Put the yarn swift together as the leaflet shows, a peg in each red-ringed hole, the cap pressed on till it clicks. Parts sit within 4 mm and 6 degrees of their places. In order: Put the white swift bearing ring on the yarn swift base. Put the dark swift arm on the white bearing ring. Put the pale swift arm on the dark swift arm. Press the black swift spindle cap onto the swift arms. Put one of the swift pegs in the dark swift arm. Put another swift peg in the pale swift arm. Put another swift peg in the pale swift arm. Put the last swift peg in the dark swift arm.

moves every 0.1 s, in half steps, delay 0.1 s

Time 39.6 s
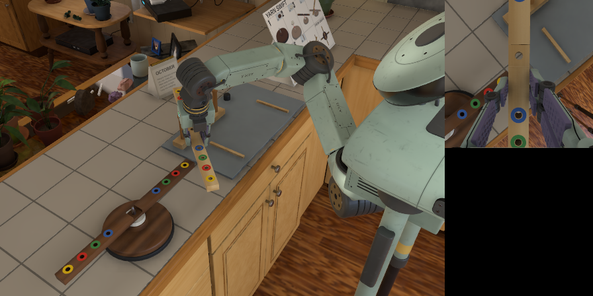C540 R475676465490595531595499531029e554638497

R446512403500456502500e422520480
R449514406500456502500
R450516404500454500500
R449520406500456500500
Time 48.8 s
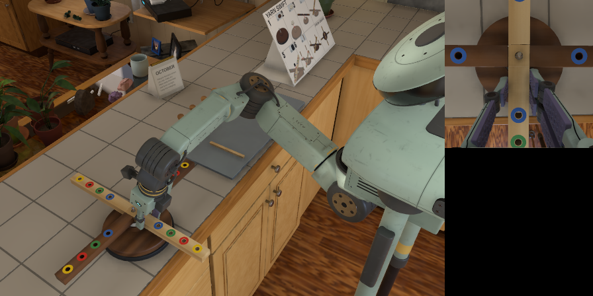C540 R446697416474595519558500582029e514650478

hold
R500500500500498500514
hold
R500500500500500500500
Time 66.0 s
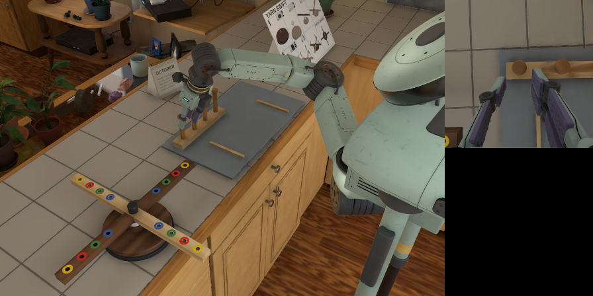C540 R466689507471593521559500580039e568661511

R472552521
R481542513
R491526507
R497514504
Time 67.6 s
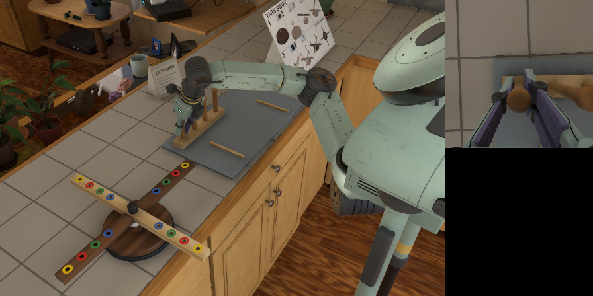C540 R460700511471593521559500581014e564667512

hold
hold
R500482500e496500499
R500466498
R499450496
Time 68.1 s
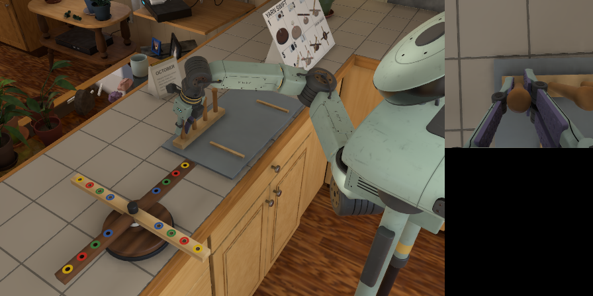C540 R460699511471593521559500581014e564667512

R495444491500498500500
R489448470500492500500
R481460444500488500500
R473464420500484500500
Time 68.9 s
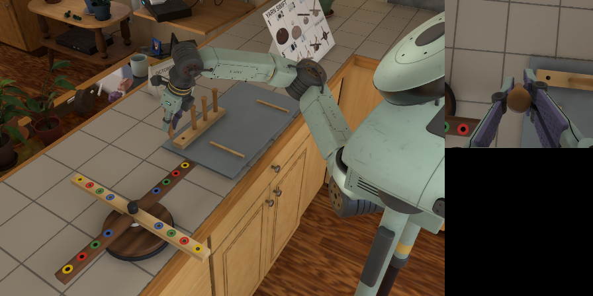C540 R453681489468593517546500589014e553656506

R465472396500478500500
R465478396500478502500e442488470
R465484396500478502500
R464490392498478500500
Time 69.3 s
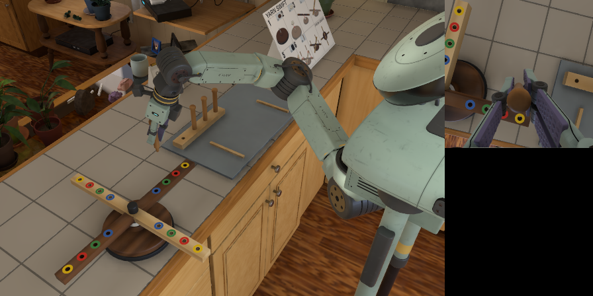C540 R446675467466593512532499595014e541651500

R464494394498478500500
R464498392500478502500
R464500392500478502500
R466502395500478500500
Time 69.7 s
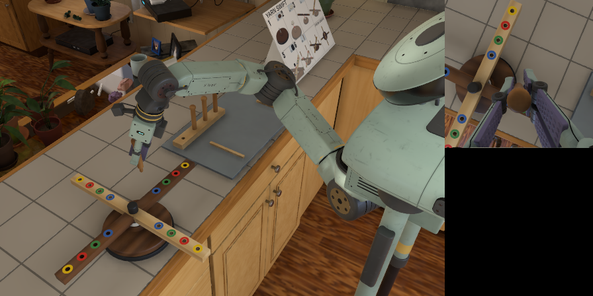C540 R438673445464593506517500599014e528649491

R466504395500478500500
R464506392500478502500e441506443
R464506392500478502500
R464508392500478502500
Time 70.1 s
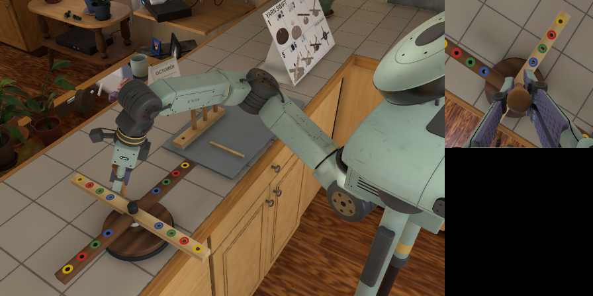C540 R431674422464593501501499600014e515649479

R464508394500478502500
R467510399500480502500
R469510409498482502500
R471514432498486502500
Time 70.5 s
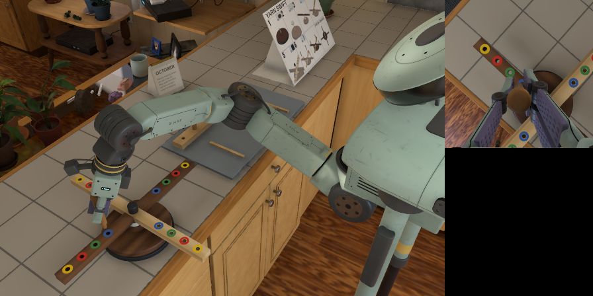C540 R423676400464593495485499599014e504649464

R475520459500492500500
R481518482500496500500
R489510494
R496504499
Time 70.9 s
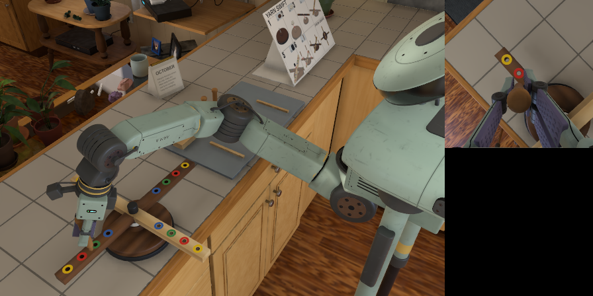C540 R418679389465593493478500598014e499652455

hold
hold
hold
hold
R486500498
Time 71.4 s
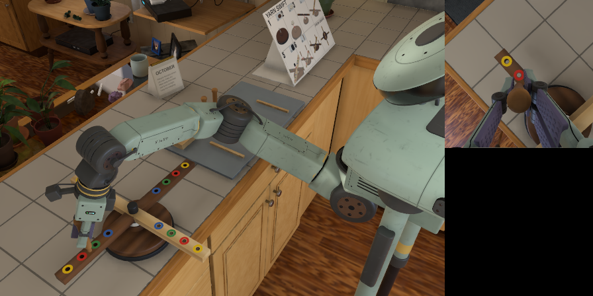C540 R418680389465593492478500598014e499652455

R474500496
R475506494
R481510495500500502500
R490512498
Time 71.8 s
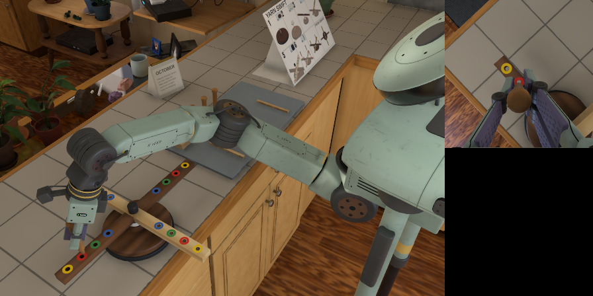C540 R413681388465593492478500598014e498653452

R496514501
R500516502
R500516500
R500520500
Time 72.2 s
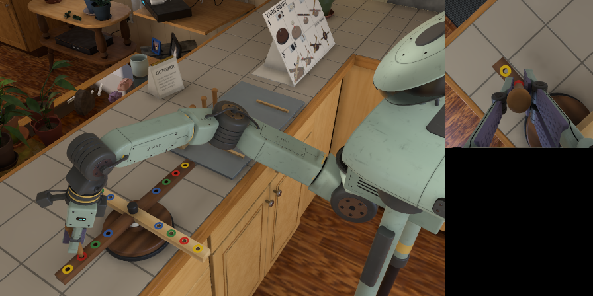C540 R413684388464593492478500598014e497654452

R500520500
R500518500
R500510500
hold
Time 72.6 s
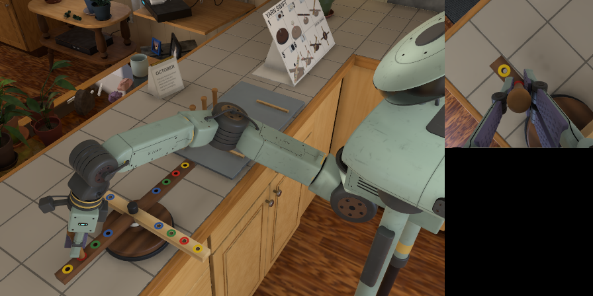C540 R412688388464593492478500598014e497656453

hold
hold
R500500498500500500519
hold
R500500500
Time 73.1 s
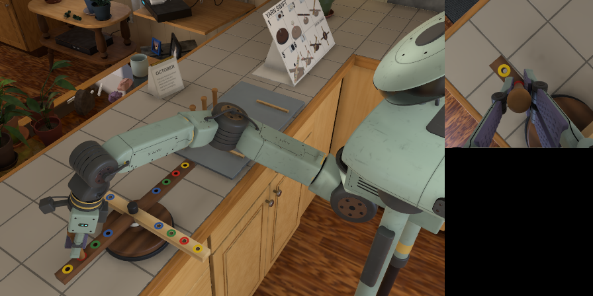C540 R412688388464593492478500598019e497656453

hold
hold
hold
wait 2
R514490502
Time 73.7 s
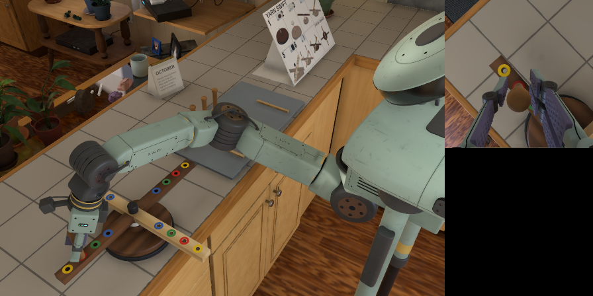C540 R412688388464593492478500598033e497656453

R529480507
R549466521500504500500
R561464537500508500500
R560474561500514500500e531500564
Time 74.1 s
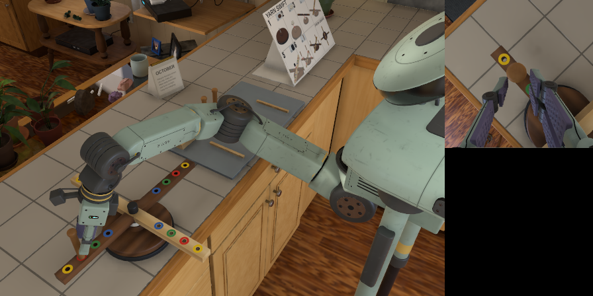C540 R420683391464593493480500598033e499653458

R553490582500522498500e529518568
R546500597500528498500e538516574
R548502606500530498500e550506576
R550500608500530498500
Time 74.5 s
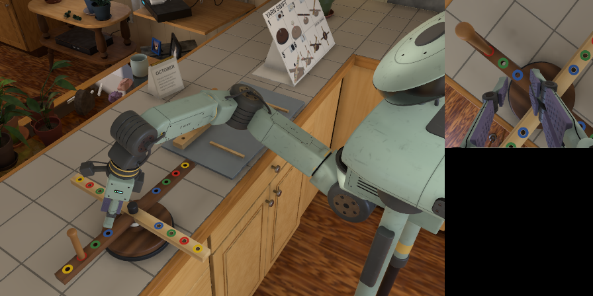C540 R431681408462593499496500600033e507654472

R550502610500528498505
R548502610500528498500
R548502610500528498500
R548502608500526498500
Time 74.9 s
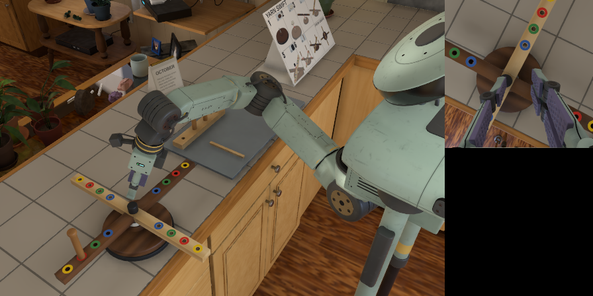C540 R441681431463593506516500599038e520654488

R550502608500524498500e570512555
R550502608500524498500e570516551
R550502608500524500500
R548502606500524500500
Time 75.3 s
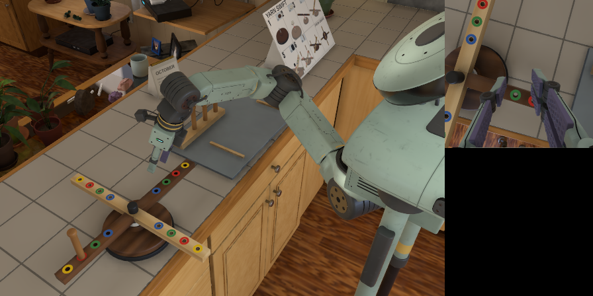C540 R452681454465593512534500594038e535657499

R548502606500524498500
R548502606500522498500
R548500606500522498500e570516527
R548500606500520500500e568512520
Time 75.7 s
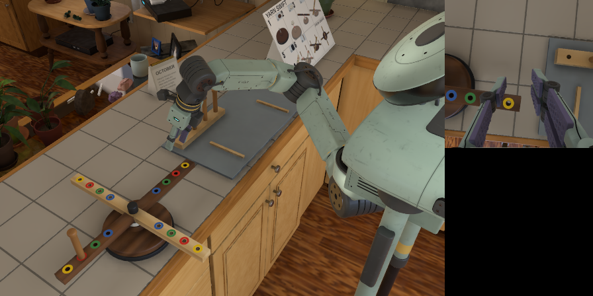C540 R462681476467593518549501587038e552659507

R548502606502520498500e581490512
R550502608502520500500e582484506
R549500602500518500500
R545500593500516500500
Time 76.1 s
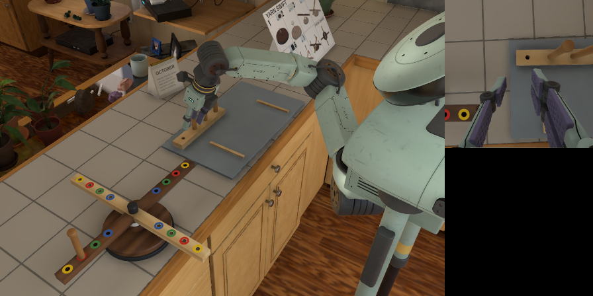C540 R472682498470593522561500579038e568659510

R536502583500514498500
R518508558
R502516535502504500500
R493516517502502500500
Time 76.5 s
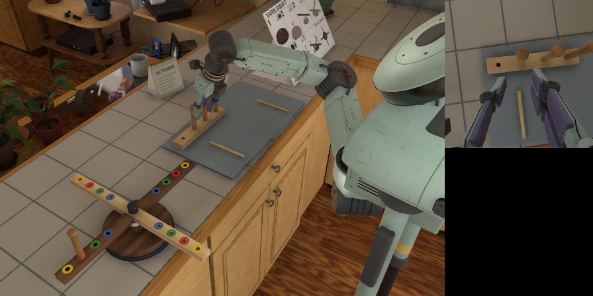C540 R478683514472593524567500575038e577661512

R495510507
R496504501
R498502500
hold
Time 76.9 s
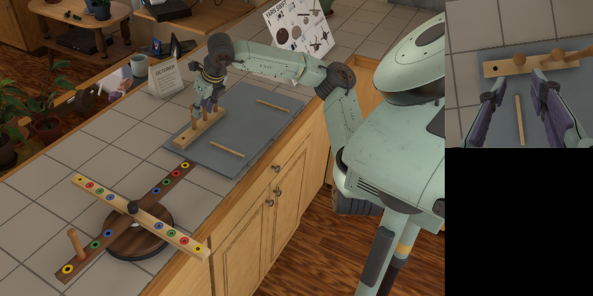C540 R477685515473593525567500574038e577662512

hold
R495506505
R488516512
R478532521
R469546527
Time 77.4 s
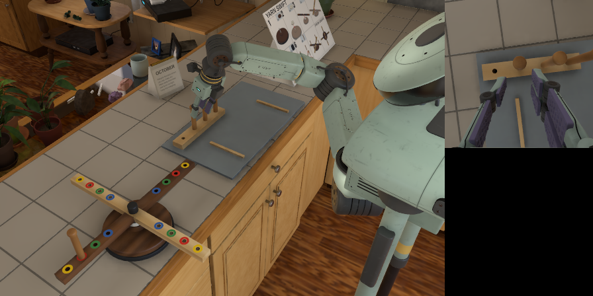C540 R476687517473593525567500574038e576663512

R469552529
R474552524
R483542515
R492528509
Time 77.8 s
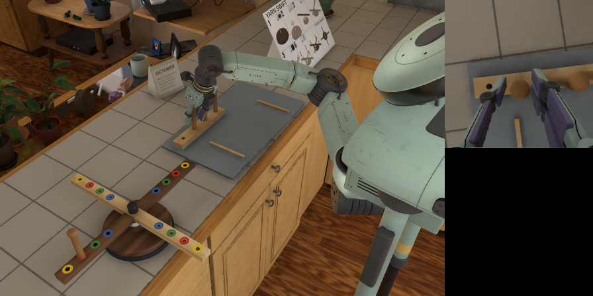C540 R470698522473593525567500574038e572668513

R497514504
hold
hold
R500500500500500500462
hold
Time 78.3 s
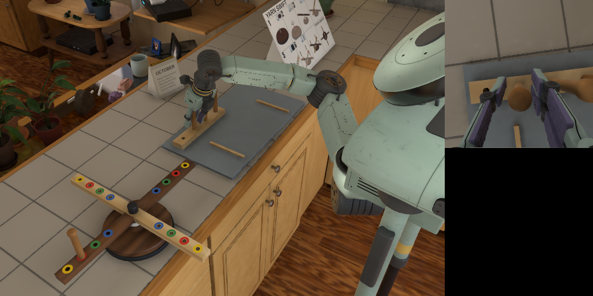C540 R469700523473593525567500574038e572670514

hold
hold
hold
hold
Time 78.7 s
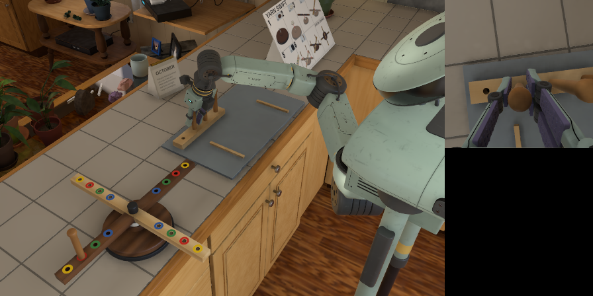C540 R469700523473593525567500574018e572670514

hold
hold
hold
hold
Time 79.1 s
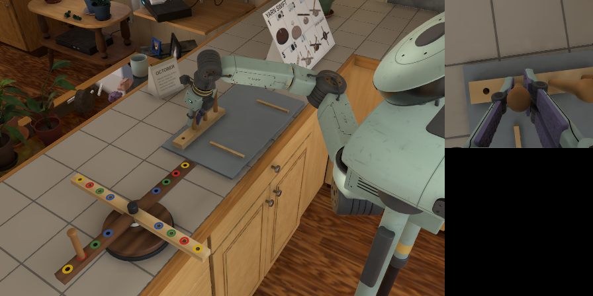C540 R469700523473593525567500574015e572670514

hold
hold
R500484500
R500468500
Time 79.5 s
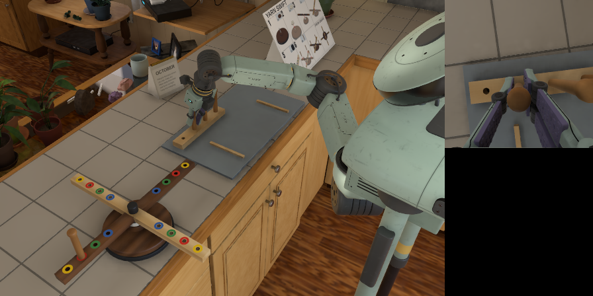C540 R469700523473593525567500574014e572670514

R498452498
R495446495500498500500
R485460481500496500500e479484494
R474478465500492500500
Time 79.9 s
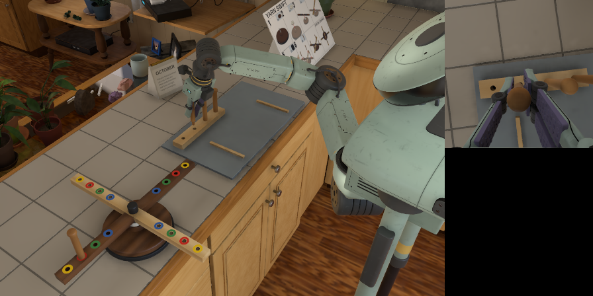C540 R468690522472593525566500575014e570665512

R455488441500486500500
R444490425500484500500
R436490414500482500500
R434490413500480500500
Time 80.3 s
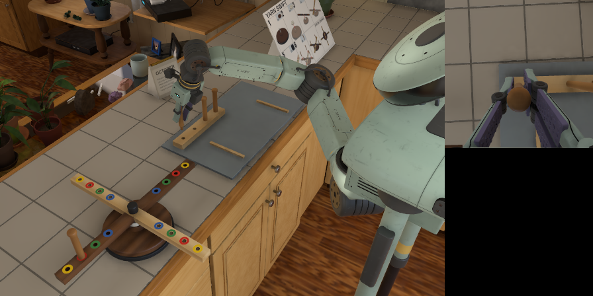C540 R458687509470593522559500581014e562663511

R436488414500480502500
R434486411500480502500
R436486414500480500500e430494471
R434486411500478500500
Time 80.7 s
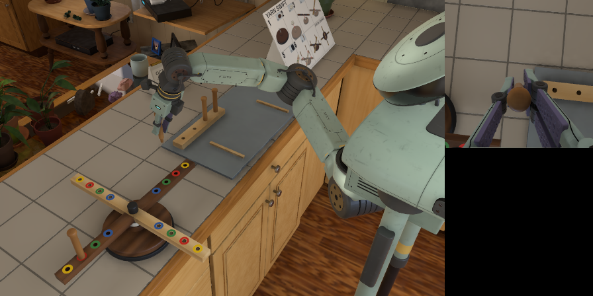C540 R445685491467593517547500588014e548660506

R434484411500480502500
R436484414500480502500
R434484413500480502500
R436486416500480502500
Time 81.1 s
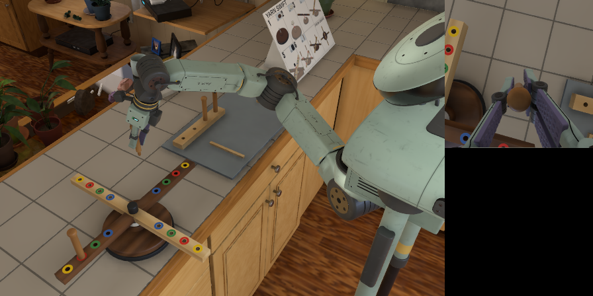C540 R431682472465593512533500595014e532657498

R436484414502480502500
R438484416502480502500
R441486419500482502500
R449490432500486502500
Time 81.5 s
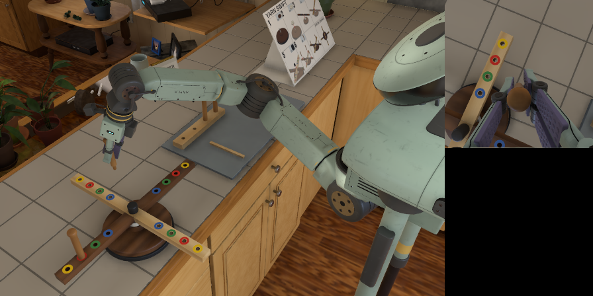C540 R417678454464593507519500598014e518655486

R457500456500490502500
R468510476500494500500
R479514492
R488508498
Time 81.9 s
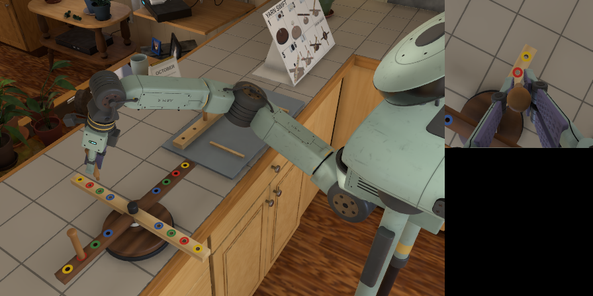C540 R409679445464593505512500599014e509655476

R496504501
hold
hold
hold
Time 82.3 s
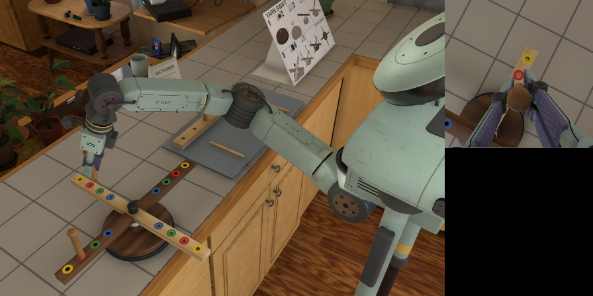C540 R408680445463593505512500599014e508656475

hold
R487500502
R475502502
R473506501
R479510502502500502500
R487512502
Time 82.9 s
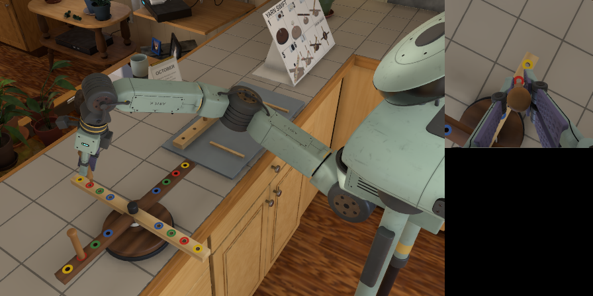C540 R404680446464593504512500599014e506656472

R496514501
R500516500
R500516500
R500518500
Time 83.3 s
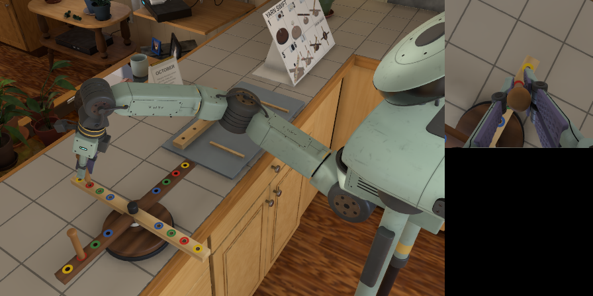C540 R403684446463593505512500599014e506658472

R500520500
R500518500
R500512500
hold
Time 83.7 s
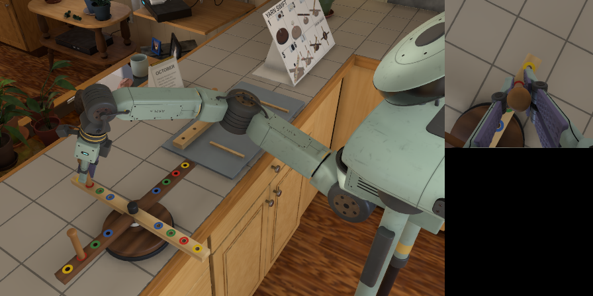C540 R403687446463593505512499599014e506659474

hold
hold
R500500500500500500519
hold
hold
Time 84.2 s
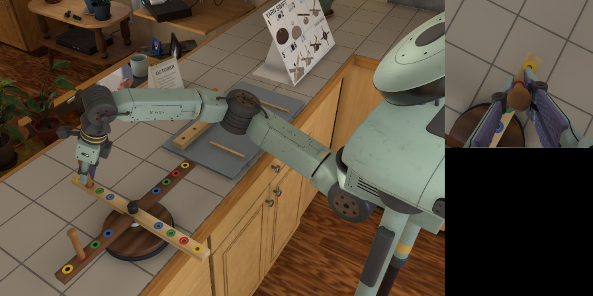C540 R403688446463593505512500599015e506660474

hold
hold
hold
hold
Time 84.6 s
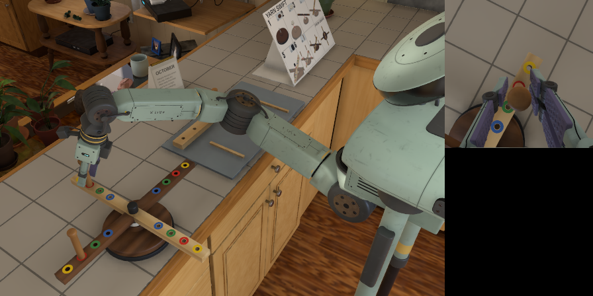C540 R403688446463593505512500599034e506660474

hold
R513490498
R527480497
R545468496e524490526
R557464500
R554472514500502498500
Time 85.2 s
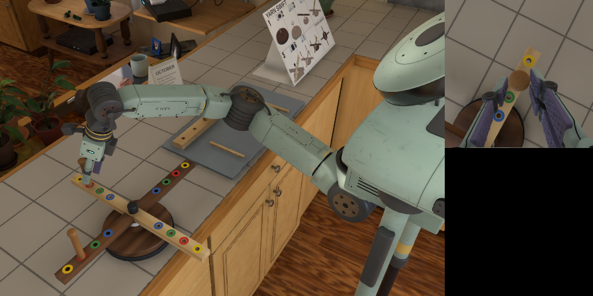C540 R408684445462592505512499599034e509658477

R549486531498504498504
R554498552498510498500
R565502572498514498500
R573500580498516498500
